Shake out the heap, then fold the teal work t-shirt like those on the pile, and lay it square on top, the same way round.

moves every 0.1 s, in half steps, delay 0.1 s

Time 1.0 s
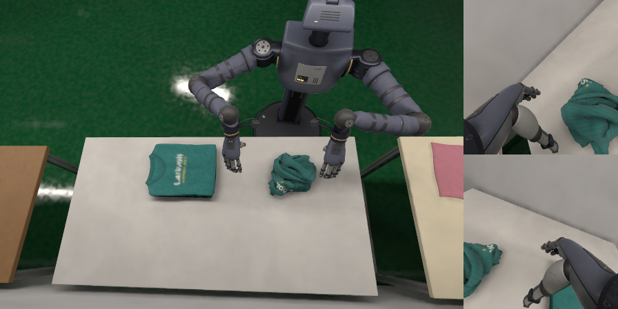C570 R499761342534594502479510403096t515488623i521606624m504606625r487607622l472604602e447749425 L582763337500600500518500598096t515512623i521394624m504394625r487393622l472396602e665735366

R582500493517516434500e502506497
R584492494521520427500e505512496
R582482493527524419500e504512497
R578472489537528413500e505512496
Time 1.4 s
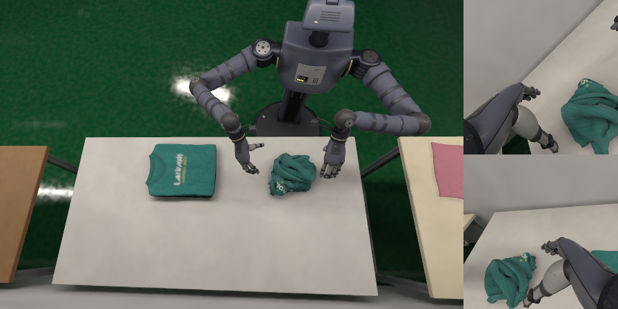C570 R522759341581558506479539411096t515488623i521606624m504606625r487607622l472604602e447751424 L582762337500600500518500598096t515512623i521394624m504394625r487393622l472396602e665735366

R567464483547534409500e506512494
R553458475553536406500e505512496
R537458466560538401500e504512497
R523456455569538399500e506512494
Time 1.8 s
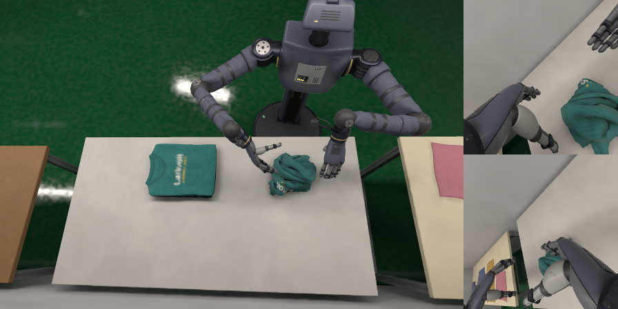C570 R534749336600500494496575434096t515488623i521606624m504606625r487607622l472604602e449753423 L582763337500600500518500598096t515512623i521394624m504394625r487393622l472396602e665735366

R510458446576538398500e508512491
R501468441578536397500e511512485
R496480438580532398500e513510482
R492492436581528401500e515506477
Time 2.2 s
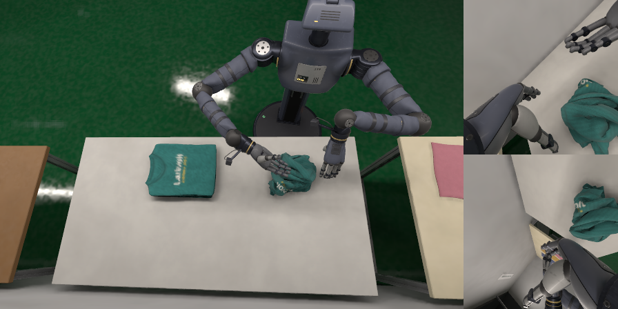C570 R534738320562444445557580482096t515488623i521606624m504606625r487607622l472604602e451756420 L582763337500600500518500598096t515512623i521394624m504394625r487393622l472396602e665735366

R493504439582526404500e517502473
R497520443584526407500
R507532451583524414500
R517542461580522419500
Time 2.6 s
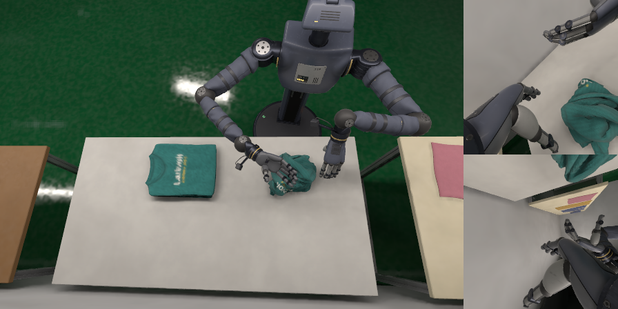C570 R531741307517461410594535502096t515488623i521606624m504606625r487607622l472604602e455755413 L582762337500600500518500598096t515512623i521394624m504394625r487393622l472396602e665735366

R526552474580522423500
R536560486580522430500e527490465
R538568498579524437500e526486466
R532578509582528440500
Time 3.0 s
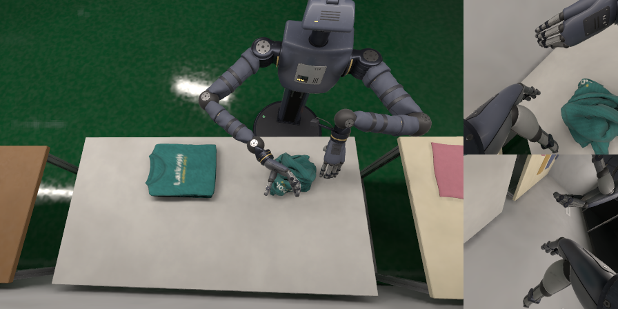C570 R537756301493519402598481489096t515488623i521606624m504606625r487607622l472604602e460753406 L582762337500600500518500598096t515512623i521394624m504394625r487393622l472396602e665735366

R519576515581536445500e521486475
R503574520577542449500e518492480
R489566524568548456500e517490482
R479558525560550463500e511494488
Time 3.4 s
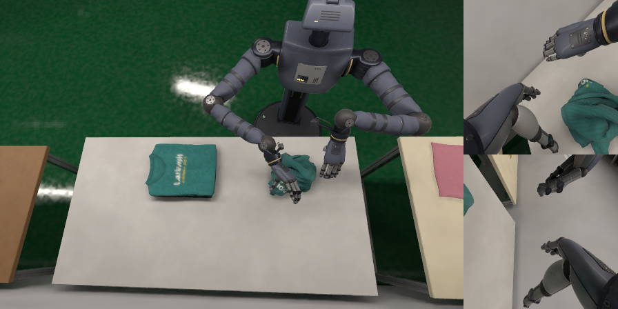C570 R539777307488578439571464440096t515488623i521606624m504606625r487607622l472604602e465751401 L582762337500600500518500598096t515512623i521394624m504394625r487393622l472396602e665735366

R476546526553550468500e510496490
R476540526546548471500e509500492
R481532526542544475500e509498492
R483528527536540481500
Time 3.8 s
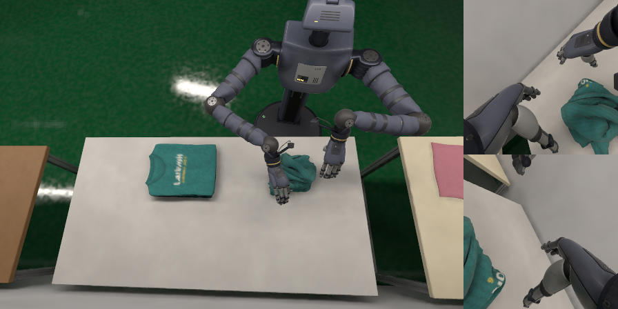C570 R534786313491595471541477412096t515488623i521606624m504606625r487607622l472604602e466750400 L582762337500600500518500598096t515512623i521394624m504394625r487393622l472396602e665735366

R486520524529534484500
R490518522525528489500
R492514518520524493500
R494510515515518494500
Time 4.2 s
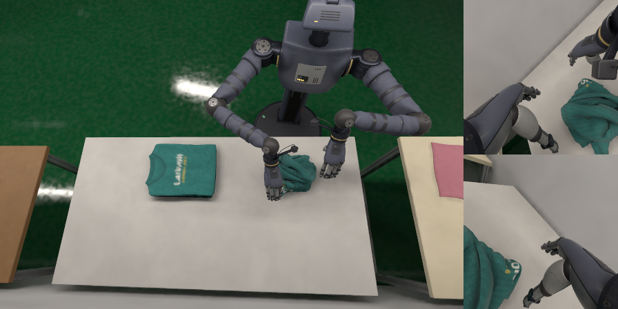C570 R532791319498600494516494401096t515488623i521606624m504606625r487607622l472604602e468751399 L582762337500600500518500598096t515512623i521394624m504394625r487393622l472396602e665735366

R494506510509512496500
R497502505
R499500502
hold
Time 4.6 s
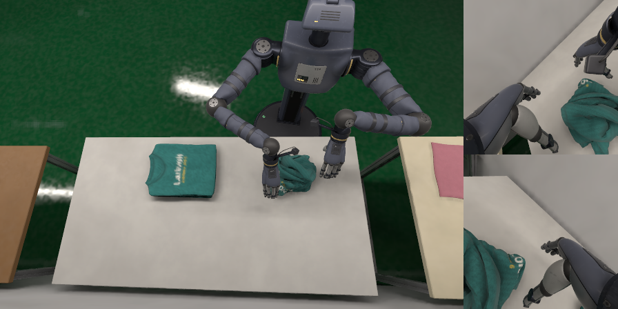C570 R531792321500600500508500400096t515488623i521606624m504606625r487607622l472604602e468751399 L582762337500600500518500598096t515512623i521394624m504394625r487393622l472396602e665735366

hold
R504510500
R511524501
R516538504e506510497
R517548503e509516496
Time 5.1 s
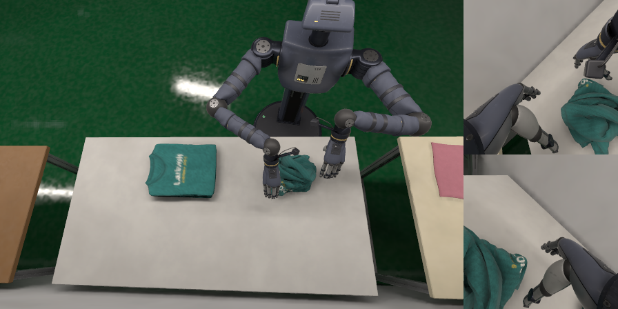C570 R533797322500600500508500400096t515488623i521606624m504606625r487607622l472604602e469753398 L582762337500600500518500598096t515512623i521394624m504394625r487393622l472396602e665735366

R512552502
R508554502
R503554502
R502554501
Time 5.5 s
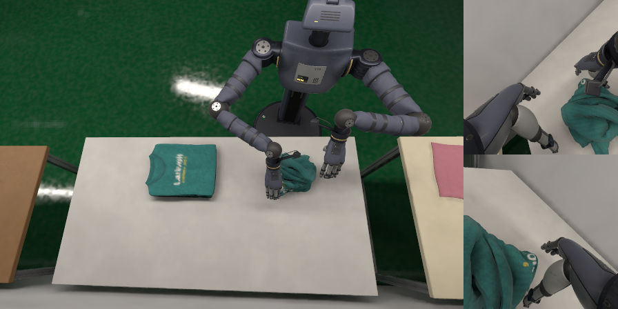C570 R535807322500600500508500400096t515488623i521606624m504606625r487607622l472604602e470759399 L582762337500600500518500598096t515512623i521394624m504394625r487393622l472396602e665735366

R500544500
R500530500
R502516501
hold
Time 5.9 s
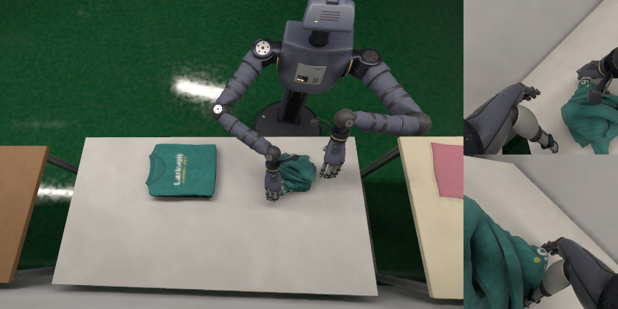C570 R535816322500600500508500400096t515488623i521606624m504606625r487607622l472604602e471763399 L582762337500600500518500598096t515512623i521394624m504394625r487393622l472396602e665735366

hold
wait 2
R499502502
R500506500
R500510500
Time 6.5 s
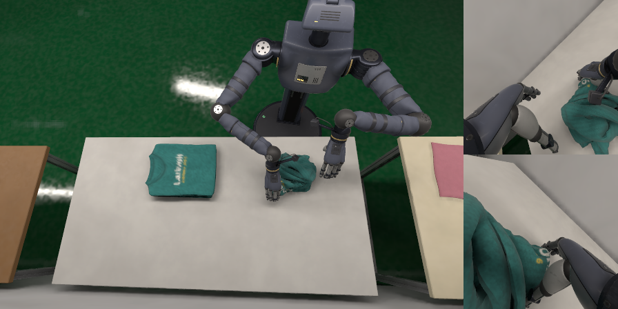C570 R535816322500600500508500400096t515488623i521606624m504606625r487607622l472604602e471763399 L582762337500600500518500598096t515512623i521394624m504394625r487393622l472396602e665735366

R500512500
R500512500
R500512500
R500510500
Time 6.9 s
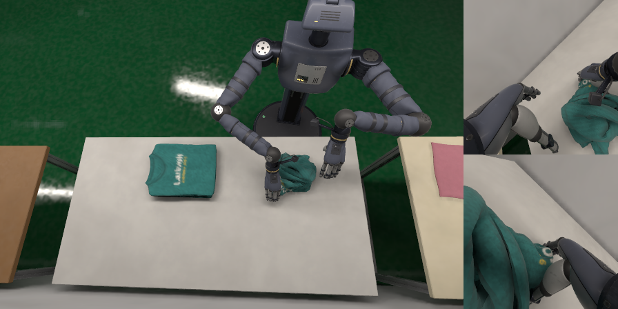C570 R535819322500600500508500400096t515488623i521606624m504606625r487607622l472604602e471764399 L582762337500600500518500598096t515512623i521394624m504394625r487393622l472396602e665735366

R498510499
R498510499
R499512502
R501512503
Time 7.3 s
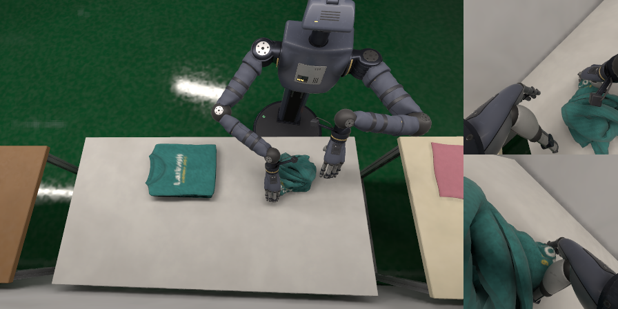C570 R535821322500600500508500400096t515488623i521606624m504606625r487607622l472604602e472765400 L582762337500600500518500598096t515512623i521394624m504394625r487393622l472396602e665735366

R500512500
R500514500e501498498
R500500500e500500500
hold
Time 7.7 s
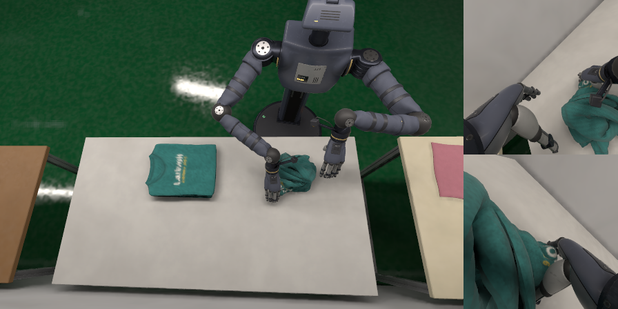C570 R535822322500600499508500400096t515487623i521606624m504606625r487607622l472604602e472765400 L582762337500600500518500598096t515512623i521394624m504394625r487393622l472396602e665735366

hold
hold
Rt501502501
hold
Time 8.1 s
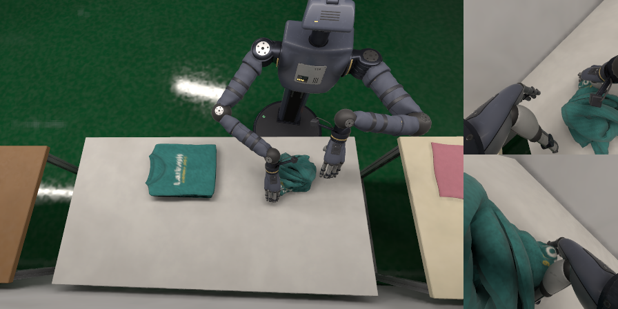C570 R535822322500600500508500400096t515487623i521606624m504606625r487607622l472604602e472766400 L582762337500600500518500598096t515512623i521394624m504394625r487393622l472396602e665735366

hold
Rt500504501i500497501m500497500r500497500l500498501
Rt500505501i500495501m500495500r500495500l500497502
R500502500t500509501m500495500r500495500
Rt500509501i500494500m500495500r500495500
Rt500508501i500495500m500495500r500495500l500497502
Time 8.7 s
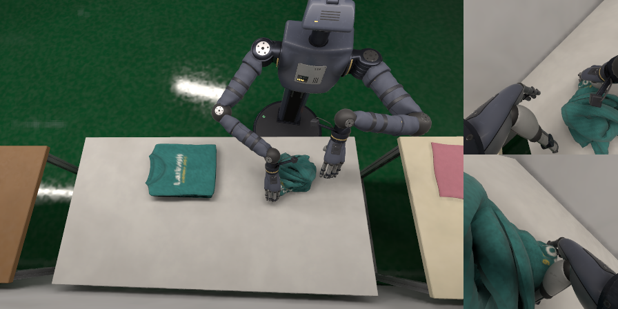C570 R535822322500600500508500400093t515493624i521600625m504602625r488601622l472602604e472766400 L582762337500600500518500598096t515512623i521394624m504394625r487393622l472396602e665735366

Rt500508501i500495500m500495500r500495500l500496502
R500504500t500507500i500495500m500495500r500495500
Rt500507500i500495500m500495500r500495500
Rt500507500i500495500m500495500r500495500l501498501
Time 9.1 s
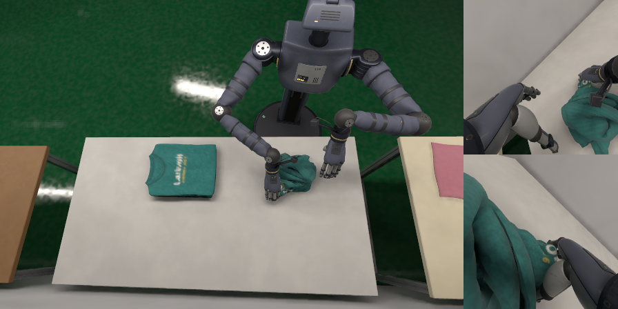C570 R535822322500600500508500400079t515499624i521592625m504595625r488594622l472598606e472766400 L582762337500600500518500598096t515512623i521394624m504394625r487393622l472396602e665735366

Rt500508500i500495500m500495500r500495500
R498502499500500500500t500508501i500495500m500495500r500495500l500498501
Rt500508501i500495500m500495500r500495500l500496502
R498504499i500495500m500495500r500495500
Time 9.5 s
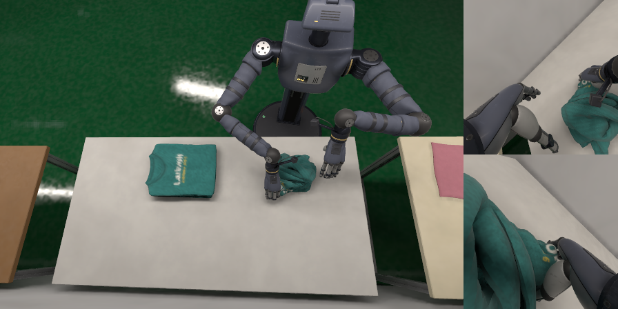C570 R535821322500600500508500400069t515504624i521587625m504589625r488588622l472596607e472766400 L582762337500600500518500598096t515512623i521394624m504394625r487393622l472396602e665735366

Ri500495500m500495500r500495500l500496502
R500504500i500495500m500495500r500495500l500497501
Ri500495500m500495500r500495500l500496501
Ri500495500m500495500r500495500l500496500
